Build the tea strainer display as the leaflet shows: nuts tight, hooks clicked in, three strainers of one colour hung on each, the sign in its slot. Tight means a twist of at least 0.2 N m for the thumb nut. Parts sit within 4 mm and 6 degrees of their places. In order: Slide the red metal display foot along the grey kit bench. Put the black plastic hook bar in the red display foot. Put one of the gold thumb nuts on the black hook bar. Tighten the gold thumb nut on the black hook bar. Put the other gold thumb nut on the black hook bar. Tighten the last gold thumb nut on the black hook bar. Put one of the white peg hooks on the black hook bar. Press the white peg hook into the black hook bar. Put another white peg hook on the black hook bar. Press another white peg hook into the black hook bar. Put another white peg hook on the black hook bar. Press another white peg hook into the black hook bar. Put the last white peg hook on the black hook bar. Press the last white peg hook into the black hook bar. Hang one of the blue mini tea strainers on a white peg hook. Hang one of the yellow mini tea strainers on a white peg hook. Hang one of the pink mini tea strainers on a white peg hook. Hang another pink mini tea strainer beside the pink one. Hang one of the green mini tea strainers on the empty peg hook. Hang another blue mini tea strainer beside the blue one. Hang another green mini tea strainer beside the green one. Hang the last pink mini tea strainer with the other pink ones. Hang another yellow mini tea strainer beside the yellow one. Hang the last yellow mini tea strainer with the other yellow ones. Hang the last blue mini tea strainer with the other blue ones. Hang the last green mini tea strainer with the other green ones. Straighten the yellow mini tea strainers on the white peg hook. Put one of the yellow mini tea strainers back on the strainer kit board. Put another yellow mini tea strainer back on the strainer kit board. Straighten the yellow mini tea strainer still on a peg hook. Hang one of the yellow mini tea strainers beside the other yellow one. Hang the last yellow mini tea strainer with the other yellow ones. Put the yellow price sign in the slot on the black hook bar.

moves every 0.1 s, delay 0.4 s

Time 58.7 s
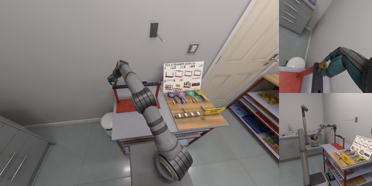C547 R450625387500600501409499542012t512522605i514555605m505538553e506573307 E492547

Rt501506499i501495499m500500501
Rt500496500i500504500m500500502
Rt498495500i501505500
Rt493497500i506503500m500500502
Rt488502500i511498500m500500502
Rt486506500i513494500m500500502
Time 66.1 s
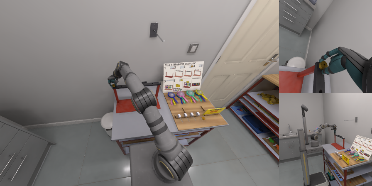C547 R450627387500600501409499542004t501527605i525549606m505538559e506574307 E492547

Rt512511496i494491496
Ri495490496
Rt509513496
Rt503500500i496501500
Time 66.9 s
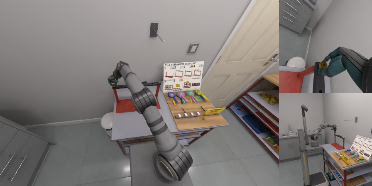C547 R450627387500600501409499542012t513522605i514555606m505538559e506574307 E492547

Rt486504500i514495500
Rt486508500i513493500
Rt492509500i507492500
Rt501511499i499490498
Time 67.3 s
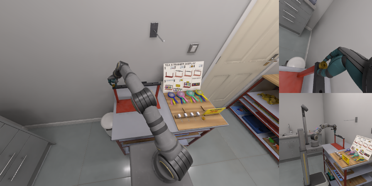C547 R450627387500600501409499542018t512518605i514559606m505538559e506574307 E492547

Rt509512499i494488497
Rt510512498i492488496
Rt511507499i494492497
Ri494492497
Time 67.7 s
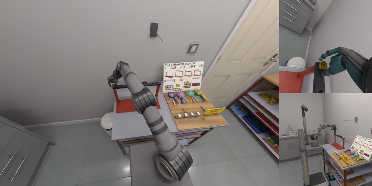C547 R450627387500600501409499542007t498525605i528552606m505538559e506574307 E492547

Rt511507499i494492497
Rt512509498i494492496
Rt512510497i494492496
Rt512511497i494491496
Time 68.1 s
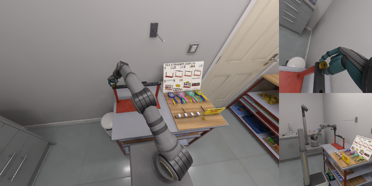C547 R450627387500600501409499542004t501527605i525549605m505538559e506574307 E492547

Rt511512496i494490496
Ri495489496
hold
Rt502498500i497502500
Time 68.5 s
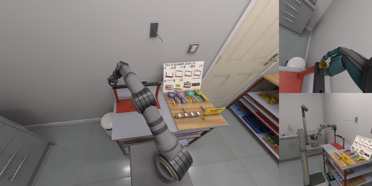C547 R450627387500600501409499542009t506523605i520553606m505538559e506574307 E492547

R501499500t501496500i499505500
Rt498496500i501505500
Rt493498500i507502500
Rt487502500i512498500
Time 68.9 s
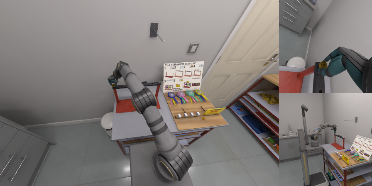C547 R450627387500600501409499542012t513522605i513555605m505538559e506574307 E492547

Rt485507500i514493500
Rt490509500i510492500
Rt498510499i502491499
Rt507512499i496489498
